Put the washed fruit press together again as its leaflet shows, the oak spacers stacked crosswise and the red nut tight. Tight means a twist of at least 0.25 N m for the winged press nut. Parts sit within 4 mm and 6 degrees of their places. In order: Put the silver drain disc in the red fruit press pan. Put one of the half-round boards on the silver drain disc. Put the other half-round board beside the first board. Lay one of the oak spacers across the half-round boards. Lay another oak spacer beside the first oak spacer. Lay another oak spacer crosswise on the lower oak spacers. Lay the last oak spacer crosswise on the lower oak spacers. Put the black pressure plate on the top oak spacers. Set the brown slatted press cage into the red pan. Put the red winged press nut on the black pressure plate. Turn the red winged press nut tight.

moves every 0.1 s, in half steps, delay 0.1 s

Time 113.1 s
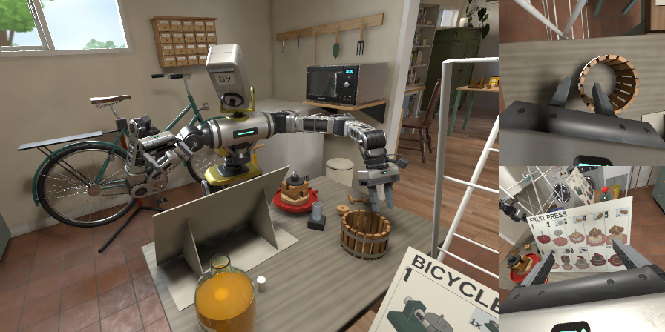C523 R437571432567541438431503428110e375614484 L597615418510593465404500473041e595571509

L501542491
L503548490
L503542490499500498500
L503528492
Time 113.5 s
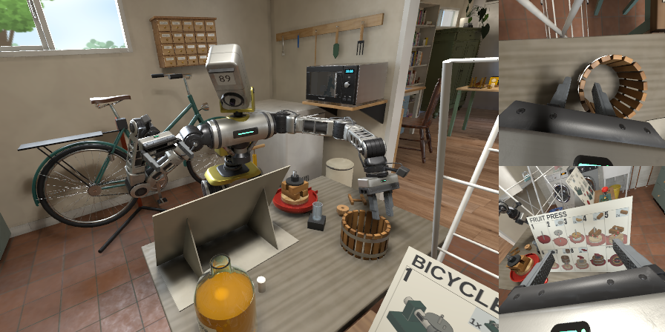C523 R437571432567541438431503428110e375614484 L597623416510593464404500472041e594575508

L500514496
L499508498
hold
hold
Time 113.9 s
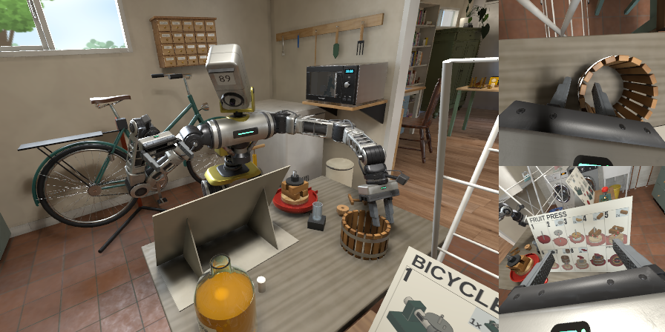C523 R438571432567541438431503428110e375614484 L598627415511593464404500472041e593577507

L500500500500500500460
hold
hold
hold
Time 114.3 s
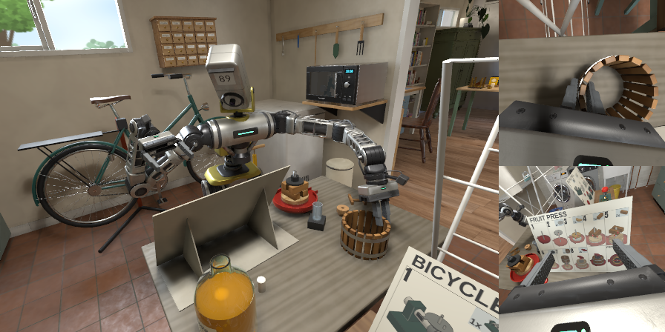C523 R437571432567541438431503428110e375614484 L598627415511593464404500472012e593577507

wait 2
L500492500
L500478500
L493448503501504502500
L483424506501510502500
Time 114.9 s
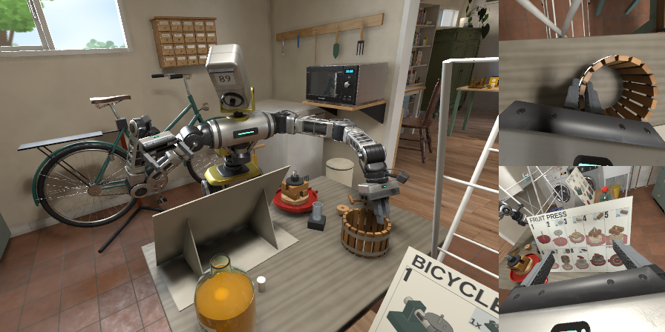C523 R438571432567541438431503428110e375614484 L598625415511593464404501472012e593576507

L473414514504522500500
L467420519506532500500
L464428522506536500500
L461438526506536500500
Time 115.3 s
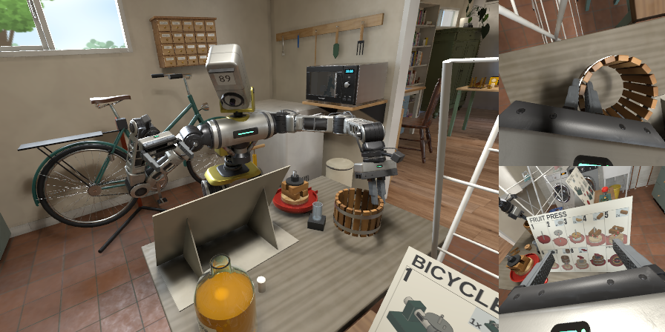C523 R438571432567541438431503428110e375614484 L592608419505594466400502490012e594569508

L459446526507536502500
L455450528505538502500
L455454532505538502500
L453458535503538503500e506480511
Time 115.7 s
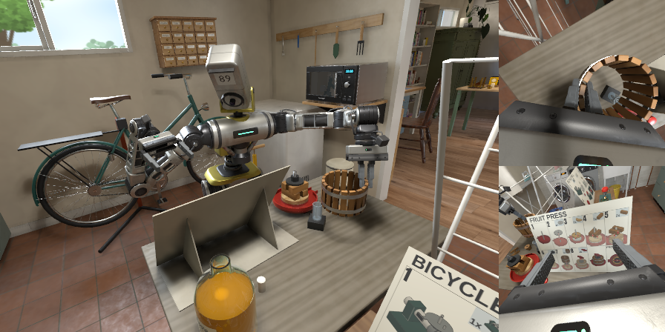C523 R438571432567541438431503428110e375614484 L583597425496595470402502518012e594564510

L451462536503538503500e506482517
L452466537501536504500
L450470538501536504500
L450472538501538504500
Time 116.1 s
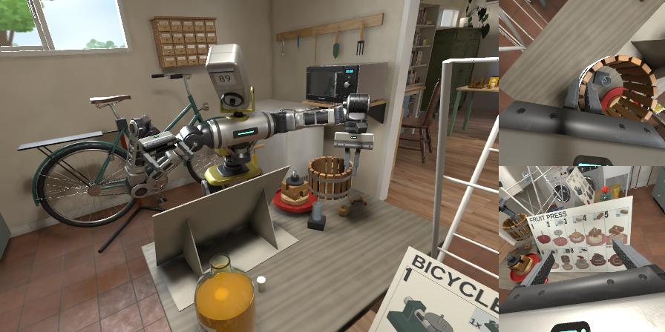C523 R438571432567541438431503428110e375614484 L573589432487596474410500545012e596561512

L451476540500538504500
L452478542500538504500
L452482544500536504500
L452486544498536505500
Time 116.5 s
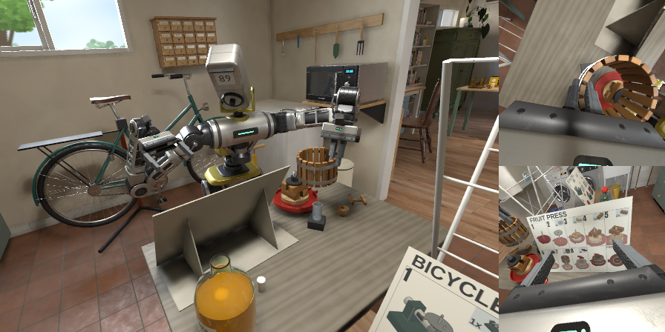C523 R438571432567541438431503428110e375614484 L562584441479595478427499568012e597560515

L453490546496538506500
L452494548496538506500
L449502556498534505500
L447506559498528505500
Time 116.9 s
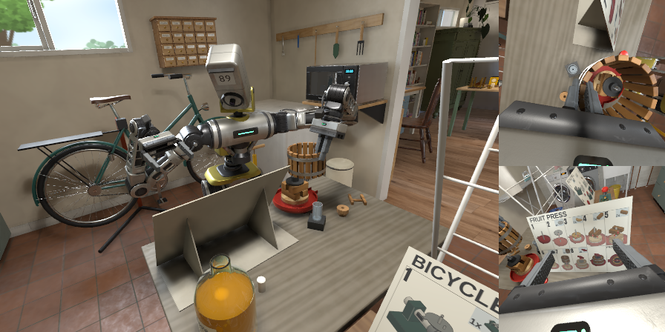C523 R438571432567541438431503428110e375614484 L552583451470594482448500585012e599562518

L457504551498518505500
L470500535500510504500
L484498519
L493498509
